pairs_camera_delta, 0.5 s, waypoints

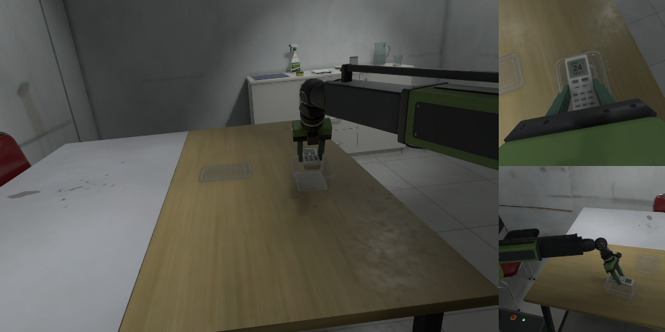R 196 -31 1059, 11 64 77, 99 -6 -9, 51. Camera 459, -8 -93 -36

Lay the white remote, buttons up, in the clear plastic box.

position x=+2 y=+20 z=+8 rotation rx=+0.1 ry=+0.1 rz=+0.0 grip=-6
